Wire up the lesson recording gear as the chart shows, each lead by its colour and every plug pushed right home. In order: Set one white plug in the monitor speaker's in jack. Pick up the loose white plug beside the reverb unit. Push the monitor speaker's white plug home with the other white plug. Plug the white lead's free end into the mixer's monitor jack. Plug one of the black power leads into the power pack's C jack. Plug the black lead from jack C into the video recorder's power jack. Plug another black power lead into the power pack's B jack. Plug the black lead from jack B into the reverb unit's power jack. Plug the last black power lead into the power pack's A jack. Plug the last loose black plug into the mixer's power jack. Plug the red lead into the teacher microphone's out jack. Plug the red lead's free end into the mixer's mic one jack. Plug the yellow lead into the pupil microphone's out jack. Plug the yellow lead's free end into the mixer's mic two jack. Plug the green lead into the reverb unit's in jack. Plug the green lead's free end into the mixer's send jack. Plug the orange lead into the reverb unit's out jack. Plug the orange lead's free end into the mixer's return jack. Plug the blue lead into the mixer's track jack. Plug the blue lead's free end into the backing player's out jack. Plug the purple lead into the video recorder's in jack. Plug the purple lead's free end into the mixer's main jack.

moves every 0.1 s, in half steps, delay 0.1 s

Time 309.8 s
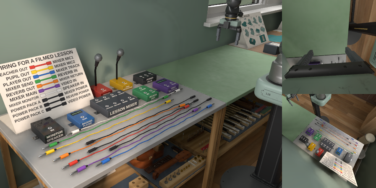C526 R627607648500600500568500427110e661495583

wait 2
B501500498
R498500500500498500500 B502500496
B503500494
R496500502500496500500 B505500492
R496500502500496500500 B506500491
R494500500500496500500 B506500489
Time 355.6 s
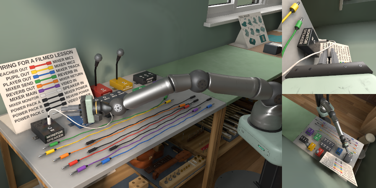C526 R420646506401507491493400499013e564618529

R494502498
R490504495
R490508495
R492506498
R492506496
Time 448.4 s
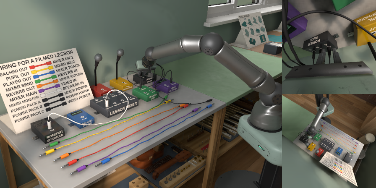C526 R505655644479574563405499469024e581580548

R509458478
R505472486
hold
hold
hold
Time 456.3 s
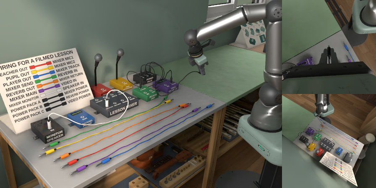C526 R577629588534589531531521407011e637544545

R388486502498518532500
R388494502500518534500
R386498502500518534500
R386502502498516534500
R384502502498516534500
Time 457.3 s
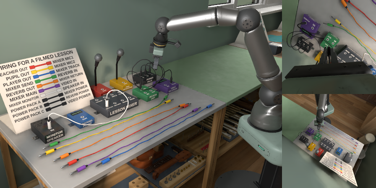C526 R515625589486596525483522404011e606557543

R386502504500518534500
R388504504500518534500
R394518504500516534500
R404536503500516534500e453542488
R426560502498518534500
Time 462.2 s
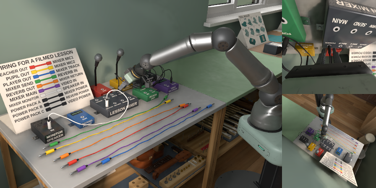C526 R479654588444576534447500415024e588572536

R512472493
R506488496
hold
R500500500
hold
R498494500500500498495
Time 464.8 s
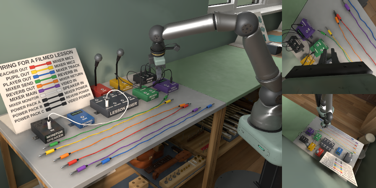C526 R529630569514594530520527406013e608556535

R561514479502482466500
R559518479504480466500
R555526481504482468500
R549534485502482468500
R541542488502480468500
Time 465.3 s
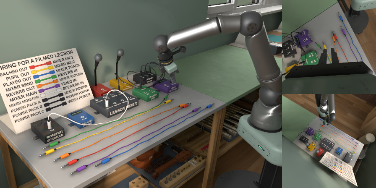C526 R545635563536585537544520412013e609556532

R533548490504482468500
R524554493504482468500
R516556497502482468500
R512556499502482470500
R506556500503486476500
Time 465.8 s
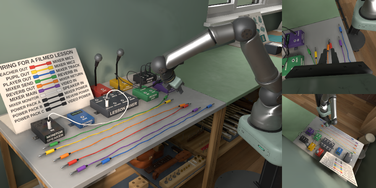C526 R552648562551572547561507421013e601562529

R502556500503490486500
R502548500500494492500
R502532500
R500520500
hold
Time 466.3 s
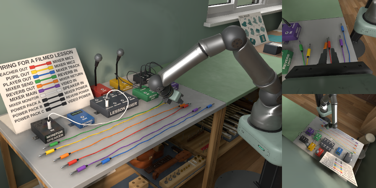C526 R553661562556564552568500427013e592570526

hold
hold
hold
hold
R506508504
R510518509
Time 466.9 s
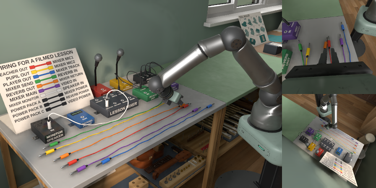C526 R553662562556564552568500427013e592570526

R511528511
R513532511
R510526509
R504518504
hold
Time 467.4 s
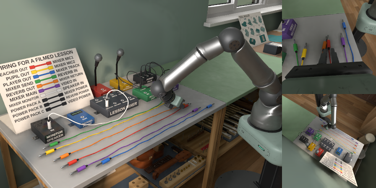C526 R556669564556564552568500427013e590572526

hold
R500500500500500500487
hold
hold
hold
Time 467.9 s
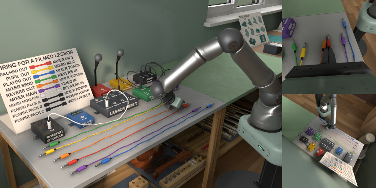C526 R556670564556564552568500427002e590572526

hold
R504500496
R506500492
R511500489
R513500487
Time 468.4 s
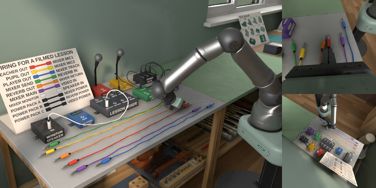C526 R557670563556564552568500427002e591571525

R511500489
R509500490
hold
R500500498500500500520
hold
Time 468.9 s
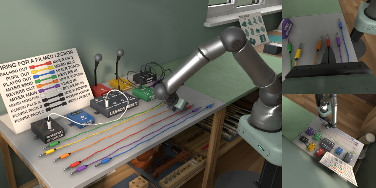C526 R559670561556564552568500427002e592570525

hold
hold
hold
hold
hold
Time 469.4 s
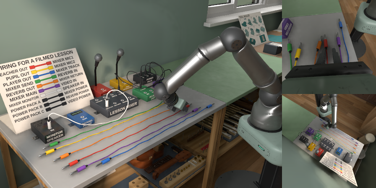C526 R559670561556564552568500427022e592570525

hold
R504500502
R506500506e502498496
R505500510e502498496
R505502512500500500504
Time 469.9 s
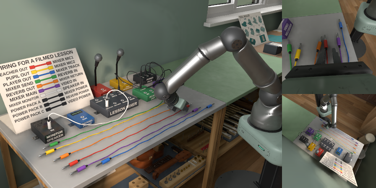C526 R560670562556564552568500427022e592570524

R501502514
R495500514500500500503
R493500512
R496500508
hold
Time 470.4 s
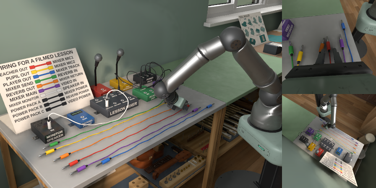C526 R559670565556564552568500427026e592570525

hold
hold
hold
hold
R500500500500498500497
R502500500500496500493
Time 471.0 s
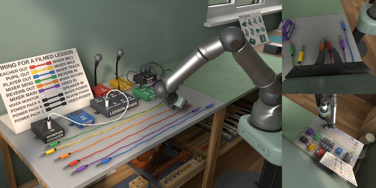C526 R559670565556564552568500427026e592570525

R504500500500492500500
R504500502500490500500
R508500504500492500500
R511500511
R513500515
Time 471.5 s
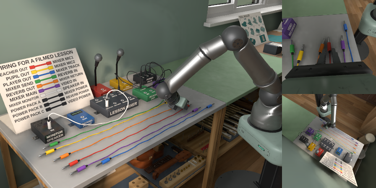C526 R561670566552564556573500432019e594568525

R513502515498500500497
R511504511498500500497
R508504508
hold
R502502502
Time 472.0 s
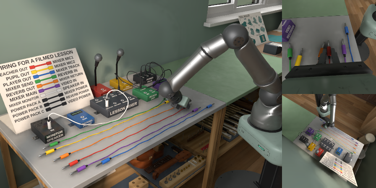C526 R563671569552565556573499432016e595567526

R502502500502500500484
hold
R500502500500500500500
hold
hold
R502496502
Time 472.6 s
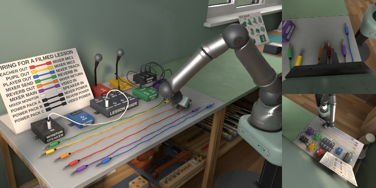C526 R564671569552564556573500432013e595567526

R504486504
R510472509500500502500
R513464511498502506500
R519460515497508512500
R523460519497512516500
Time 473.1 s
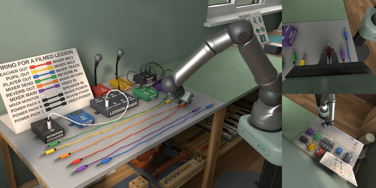C526 R567663572550568554571503430013e602561529

R525462519497512520500
R523466517495512520500
R517474513497508516500
R512484509497506510500
R506492504
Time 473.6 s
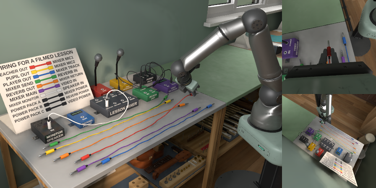C526 R572655576544577547564511424013e615552535

hold
R500500500
hold
hold
R500484500500500502500
R498466500500502504500
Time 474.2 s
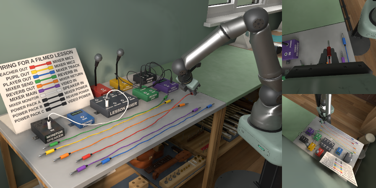C526 R572654576543577546563511423013e616552535

R494442500497506510500
R488422501497510516500
R478412503497514522500
R462414506495516526500
R443424511495516528500
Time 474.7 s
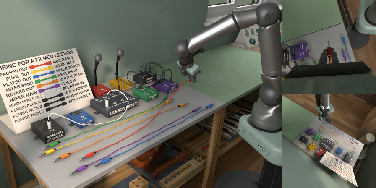C526 R567633577534585540552518417013e629547539

R427438514495516528500
R411456517495514526500
R403470521495514528500
R399482521495516528500
R397492521495516528500
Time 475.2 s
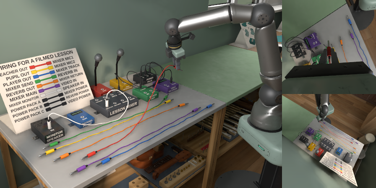C526 R543621581516594531534524409013e619550540

R393498522495516528500
R393500522494516530500
R393502522494514530500
R395504523494514530500
R395504523494516530500
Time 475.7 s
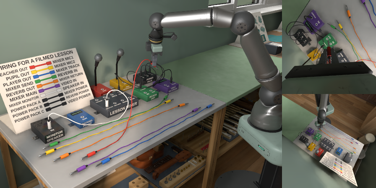C526 R513621587495597524513525404013e602560544

R393502522494516530500
R393500522495516528500
R393500522495516528500
R393502522494516530500
R395502523494516530500
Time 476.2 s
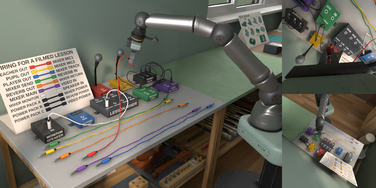C526 R484620593473594521492520402013e585575552

R401504521494516530500
R407508519494514530500
R417522518494514530500
R425542516494516530500
R435564515494516530500
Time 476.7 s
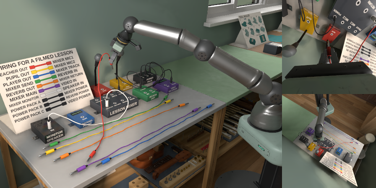C526 R460625598453585522474510404013e573595560

R445584513495516528500
R464592508495512522500
R480590503497510518500
R492568500
R498546498500502504500
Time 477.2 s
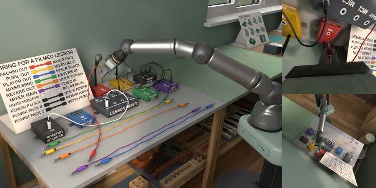C526 R451647600440576524463500407013e572596556

R502524500
hold
hold
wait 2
R500504500
R500508500
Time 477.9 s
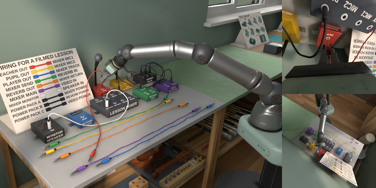C526 R451650600440576524463500407013e572596556

R502512500
R502512500
R500510500
R500512500
R500512500
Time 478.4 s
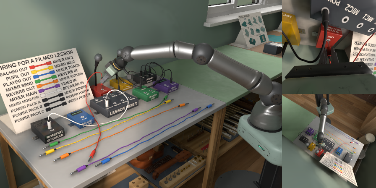C526 R452652600440576524463500407013e572596556

R500510498
R502512500
R500510500
R502512500
R502514500
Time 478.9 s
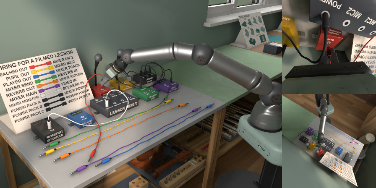C526 R452655600439576524463500407013e571596555

R500518500
R500520500
R502516500
R502520500
R500524500
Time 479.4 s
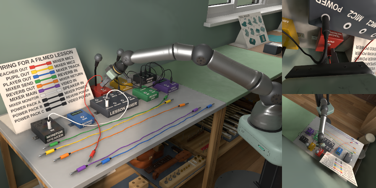C526 R452657600439575525463500407013e571596555

R500528500
R500530500
R500528500
R500524500
R502526500
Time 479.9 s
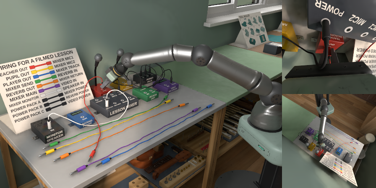C526 R452660600439575525463500407013e571598555

R502530500
R500536500
R500538500
hold
R500504500498500496500
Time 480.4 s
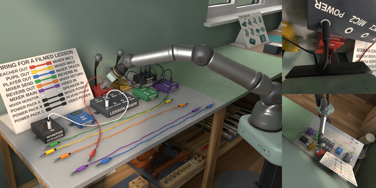C526 R452660600438574525463500407013e571597555

hold
hold
hold
hold
hold
R502504498498500498511
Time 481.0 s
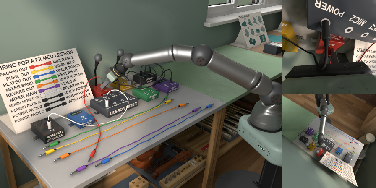C526 R452660600439575525463500407013e571597555

hold
hold
hold
R504496500
R510488497
R516474493
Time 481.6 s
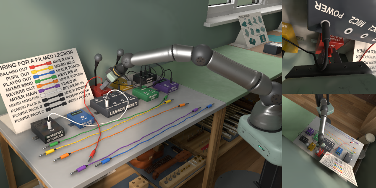C526 R452660600439576524463500407024e572596555

R525458489
R527452489
R520454491
R512472495
R506488498
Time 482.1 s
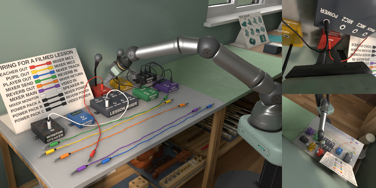C526 R458649597439576524463499407024e577585552

R500498500
hold
hold
R500488500500502498504
R500474500496504498506
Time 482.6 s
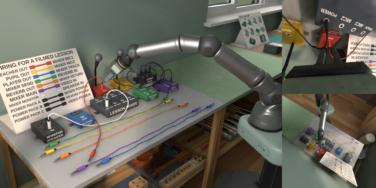C526 R459647597440576524462500407028e577585552

R502454494490506497500
R503438488484512495500
R503434472478516493500
R502446456474520491500
R503464438473522489500
